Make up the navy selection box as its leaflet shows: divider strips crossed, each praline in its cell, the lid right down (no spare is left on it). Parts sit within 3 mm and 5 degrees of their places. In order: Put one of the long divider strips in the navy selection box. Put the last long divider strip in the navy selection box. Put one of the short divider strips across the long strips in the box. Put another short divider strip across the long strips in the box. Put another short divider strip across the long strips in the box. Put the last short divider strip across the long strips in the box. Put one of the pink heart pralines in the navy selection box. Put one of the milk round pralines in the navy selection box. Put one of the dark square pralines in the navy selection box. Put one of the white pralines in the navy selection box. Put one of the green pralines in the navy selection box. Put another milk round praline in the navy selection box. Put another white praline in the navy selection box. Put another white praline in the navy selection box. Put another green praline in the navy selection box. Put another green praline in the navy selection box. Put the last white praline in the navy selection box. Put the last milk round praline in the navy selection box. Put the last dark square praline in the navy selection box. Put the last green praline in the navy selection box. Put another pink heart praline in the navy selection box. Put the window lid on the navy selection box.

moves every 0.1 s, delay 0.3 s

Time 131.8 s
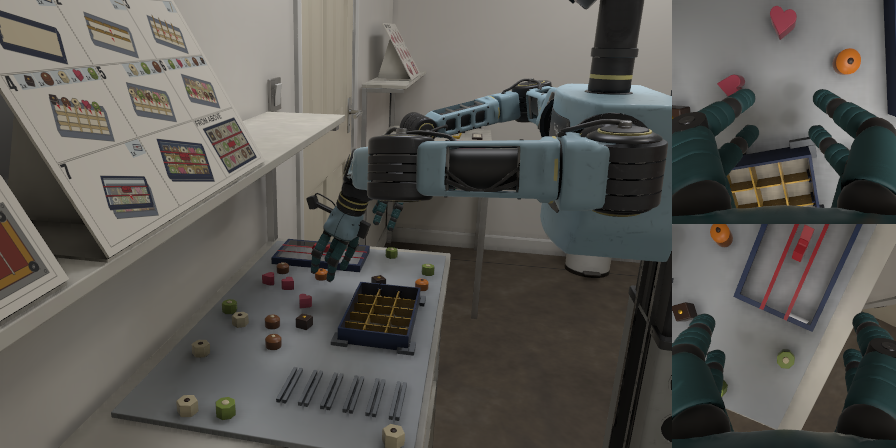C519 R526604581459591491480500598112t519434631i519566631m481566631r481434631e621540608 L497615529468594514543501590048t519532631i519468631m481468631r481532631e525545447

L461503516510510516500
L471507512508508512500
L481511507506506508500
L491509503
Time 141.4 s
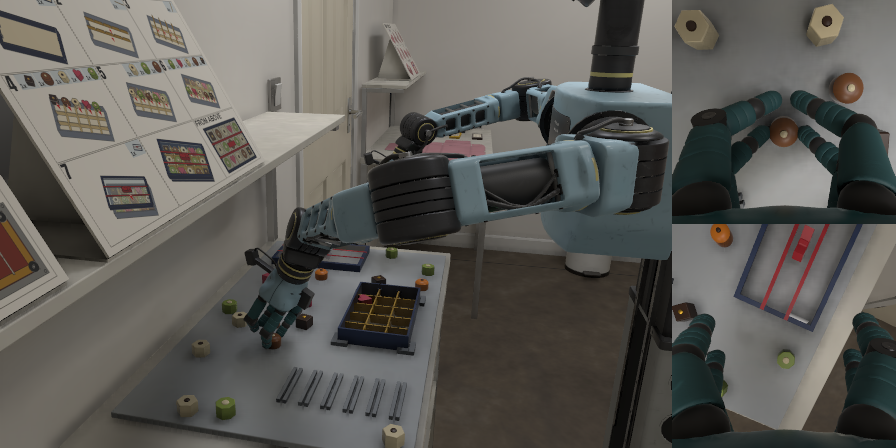C519 R526604581459591491480500598112t519434631i519566631m481566631r481434631e621540608 L472625478463591520547500588010t519515630i519488629m481479631r481521631e524544405

L551483522m500504499r500496499
L558491526
L561497527r500496499
L558500526m500505499e494500521
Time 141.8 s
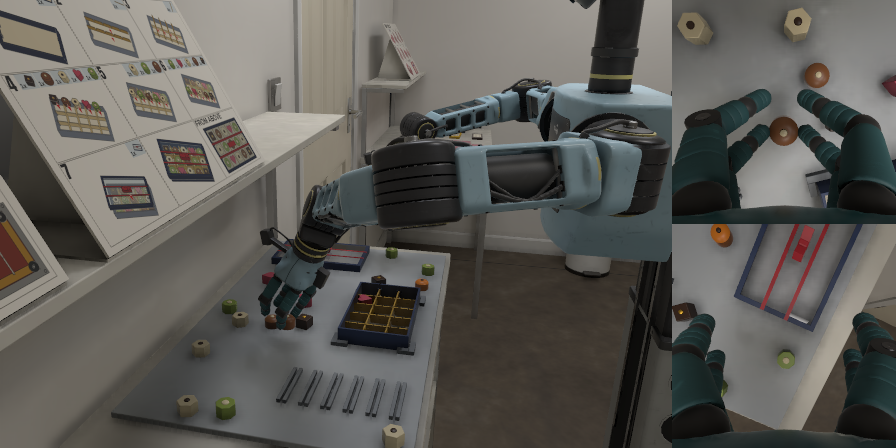C519 R526604581459591491480500598112t519434631i519566631m481566631r481434631e621540608 L480616482462590520547500588021t519519631i519481631m481479632r481521632e525540403

Re499500500 L552501523r500495499e495500523
L540503517
L528506511m500505498r500495498
L515505506500501499500m500506498r500494498
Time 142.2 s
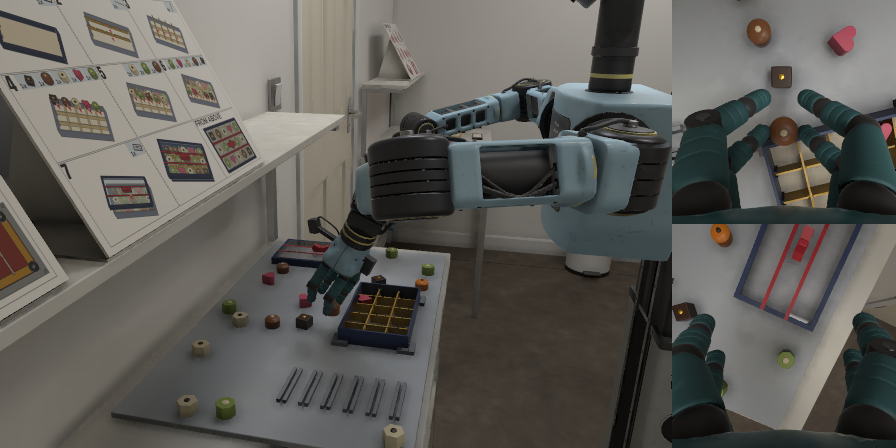C519 R526604581459591491480500598112t519434631i519566631m481566631r481434631e621540608 L500615491462590520547500588022t519519631i519481631m481479632r481521632e524539407

L507503501
hold
Lm500506498r500494498
Lr500493498
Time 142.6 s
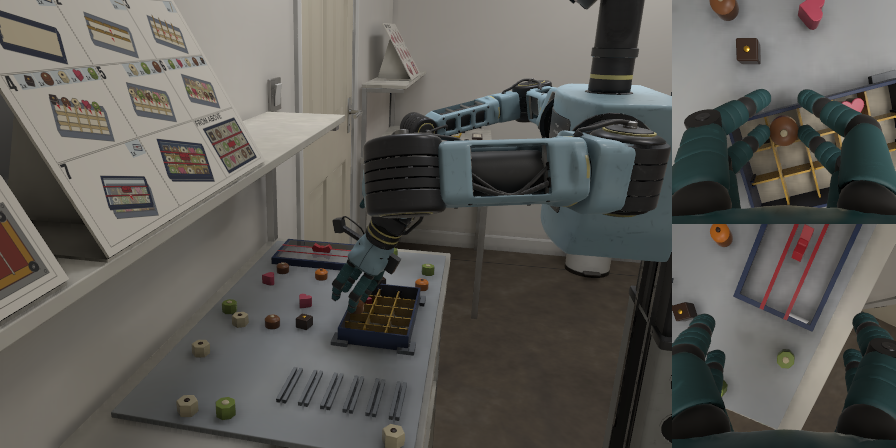C519 R526604581459591491480500598112t519434631i519566631m481566631r481434631e621540608 L509617495463591520548500588022t519519631i519481631m481480631r481521632e522540413

L501500500m500507498
L500504500
L500508500
L500510499r500492498
L501510499m500508498
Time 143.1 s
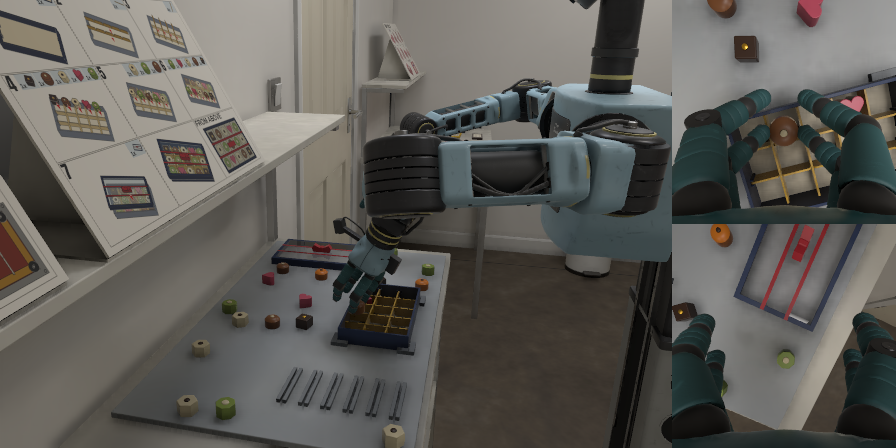C519 R526604581459591491480500598112t519434631i519566631m481566631r481434631e621540608 L509617495463591520548500588022t519519631i519481631m481480631r481520631e522540413

hold
L501503499r500492497
hold
Lm500509497
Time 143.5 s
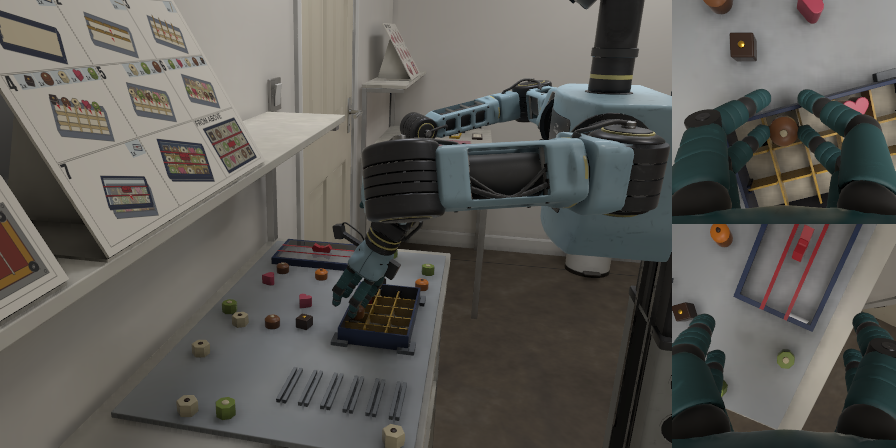C519 R526604581459591491480500598112t519434631i519566631m481566631r481434631e621540608 L509620496463591520548500588022t519519631i519481631m481480631r481520631e522542414

Lr500492497
Lt500506500i500493500m500503498r500498498
L500498499t500513500i500487500m500494498r500506499
L499497499m500492499r500508499
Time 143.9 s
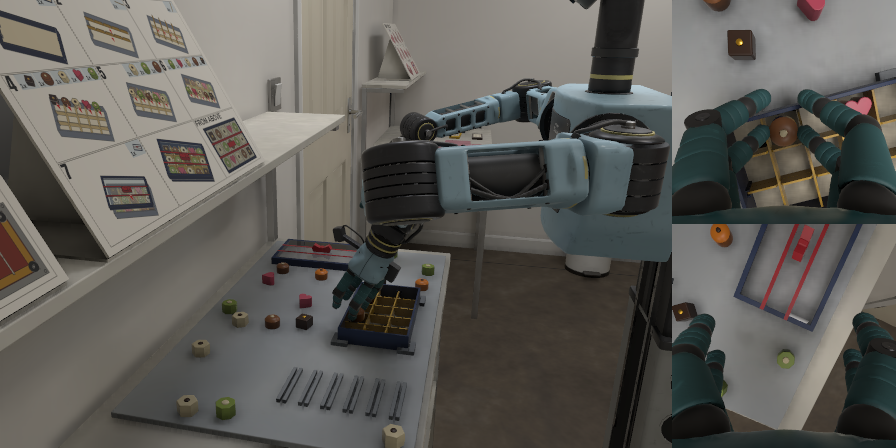C519 R526604581459591491480500598112t519434631i519566631m481566631r481434631e621540608 L509621496463591520548500588022t519519631i519481631m481480631r481520631e522542414

L499493499m500490499r500509500
L498489499m500492501r500507501
L492487499i500498500r500505501
L482487500
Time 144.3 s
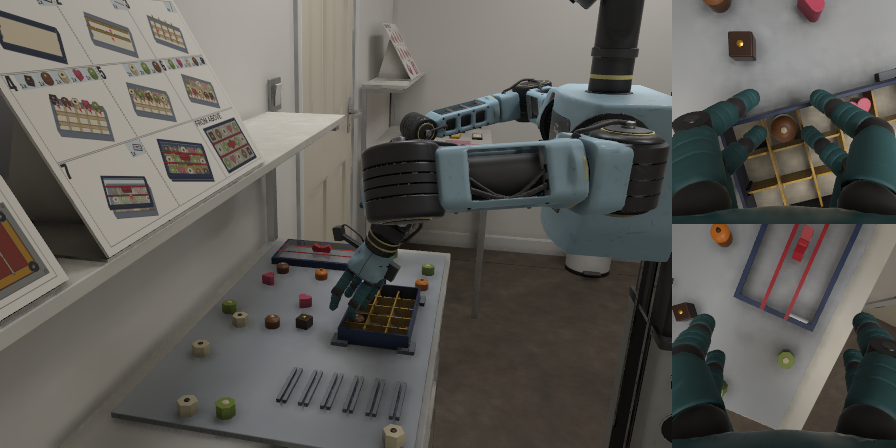C519 R526604581459591491480500598112t519434631i519566631m481566631r481434631e621540608 L509620496463591520548500588044t519530631i519471631m481475630r481526630e522542414

L468491500
L456494500500499501500
L451498499
L453502500
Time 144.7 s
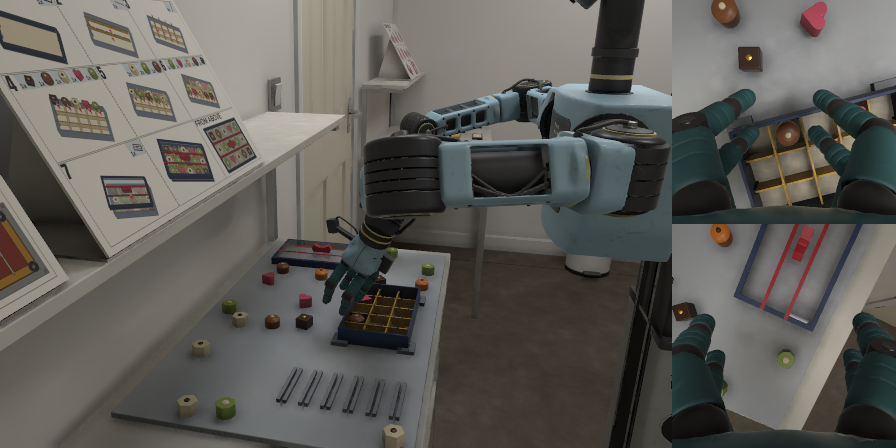C519 R526604581459591491480500598112t519434631i519566631m481566631r481434631e621540608 L505616496463591520548500588048t519532631i519468631m481469631r481531631e522540413

L464506499
L477510499
L489508499
hold
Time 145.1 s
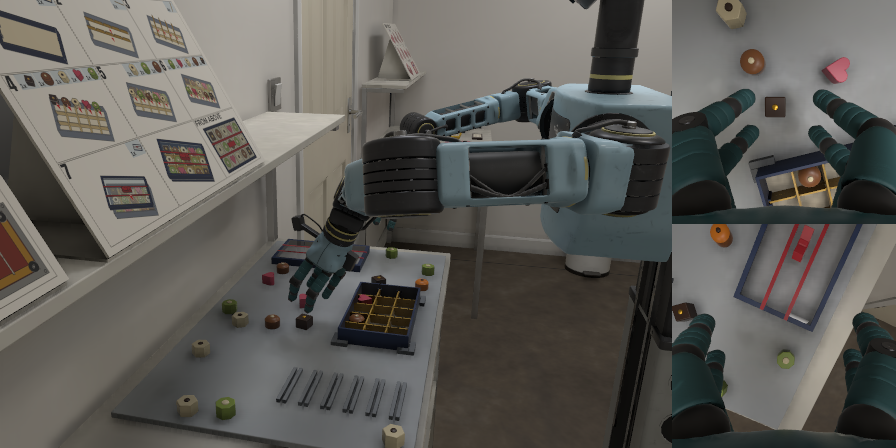C519 R526604581459591491480500598112t519434631i519566631m481566631r481434631e621540608 L489616496463591519547500588048t519532631i519468631m481468631r481532631e522540414

hold
hold
L501506499t500495500i500505500m500505500r500495500
L501512499501499500500e500505503
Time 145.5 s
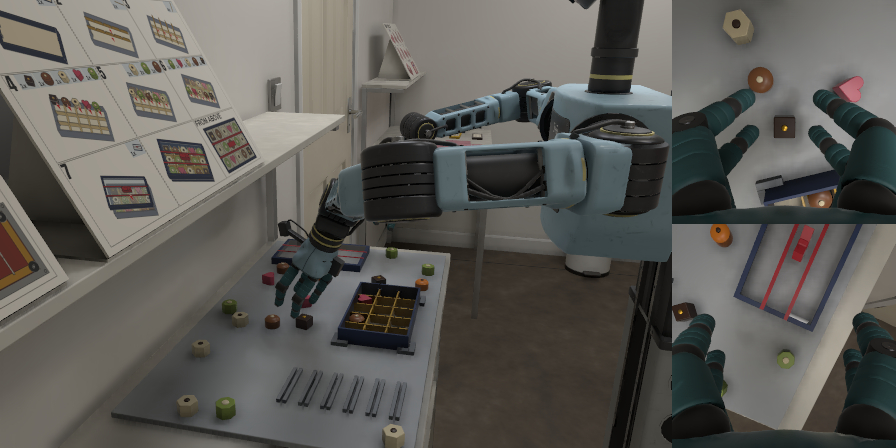C519 R526604581459591491480500598112t519434631i519566631m481566631r481434631e621540608 L484619496463591519547500588048t519532631i519468631m481468631r481532631e522542416

L501515499t500495500i500505500r500495500e500506504
L500514499t500495500i500505500m500505500r500495500e500504503
L501510499t500495500i500505500m500505500r500495500
Lt500496499i500506499m500505499r500494499
Lt500490497i500516495m500515496r500484496
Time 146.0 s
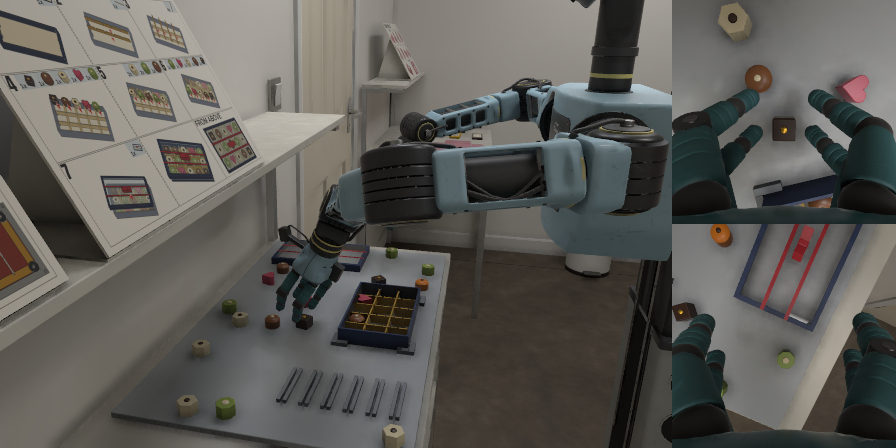C519 R526604581459591491480500598112t519434631i519566631m481566631r481434631e621540608 L484622496462591520546500589039t519527631i519472631m481472631r481528631e522543416

Lt500497499i500506499m500505499r500495499
Lt500502501i500498501m500498501r500503501
Lt500499502i500498502r500503501
L500500499t500497500i500506499m500507499r500492499
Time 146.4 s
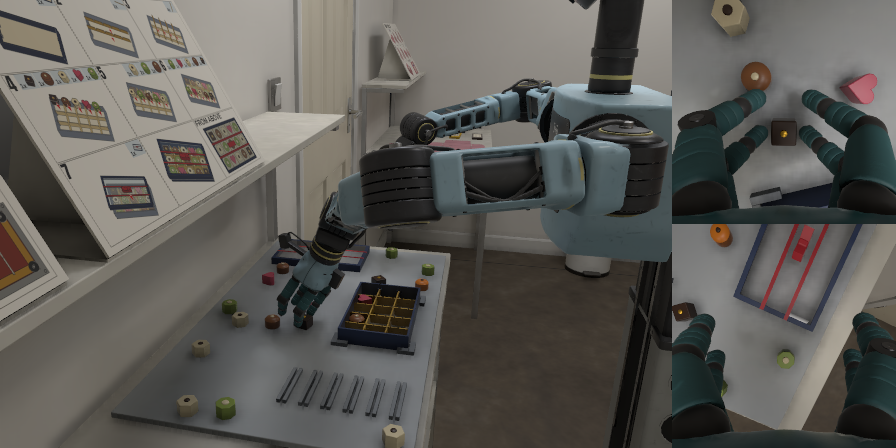C519 R526604581459591491480500598112t519434631i519566631m481566631r481434631e621540608 L484625496462590520546500589025t519521630i519480630m481479630r481520630e522544417

Lt500487495i500520492m500521492r500479492
Lt500480490i500532483m500533483r500467483
L501499499t500484493i500524488m500529486r500471486
L501494499t500495498i500509496m500524489r500476489
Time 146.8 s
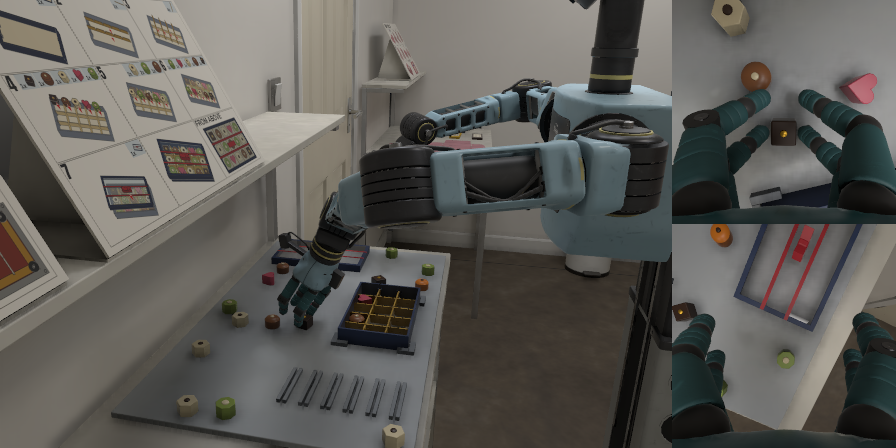C519 R526604581459591491480500598112t519434631i519566631m481566631r481434631e621540608 L484625496462590520546500589020t519518631i519482631m481479631r481520631e522544417

L502487498t500509505i500484507m500501502r500501502
L507477495500498500500t500509504i500484506
L516472491500495500500r500500501
L530475484500490500500r500498500
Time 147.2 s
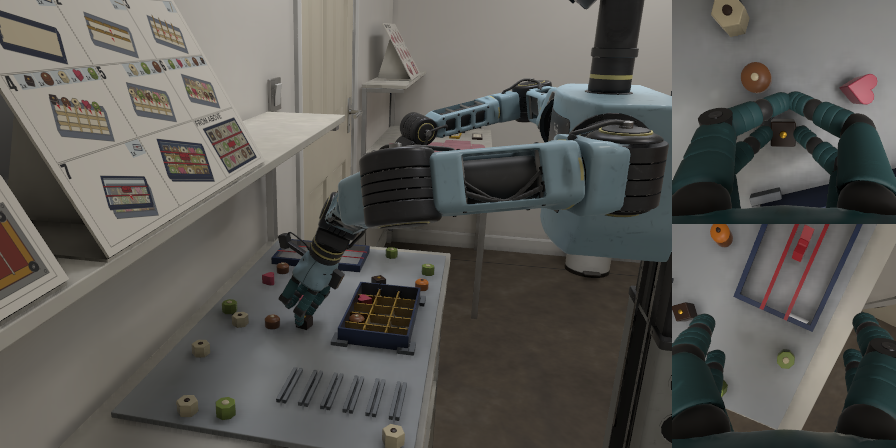C519 R526604581459591491480500598112t519434631i519566631m481566631r481434631e621540608 L484624496462591520546500589000t519509627i519498625m481482630r481517630e522544417

L542483478500487500500m500503500
L547492475500485500500i500499500m500503499r500497499
L544498477500486500500t500500501m500504499r500496499
L535503482499489499500m500504498
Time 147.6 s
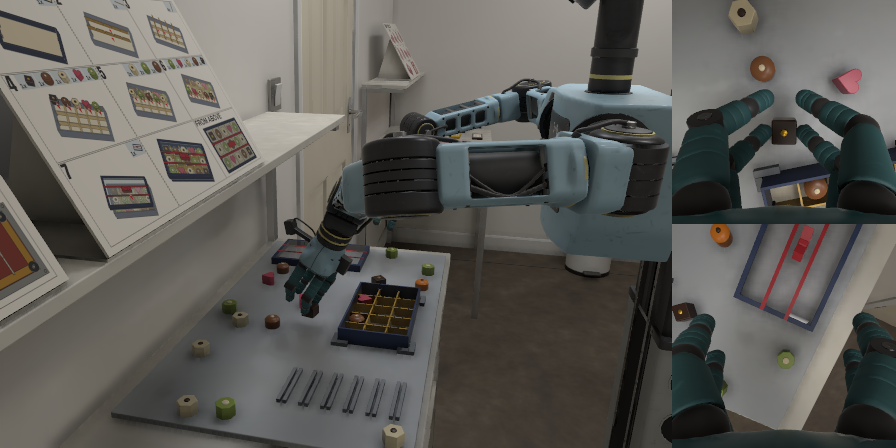C519 R526604581459591491480500598112t519434631i519566631m481566631r481434631e621540608 L489616494461590518542500591018t519517631i519483631m481481632r481520632e522540413

L524506487499492499500m500504498r500495498
L514505492m500504498
hold
Lm500505498r500495498
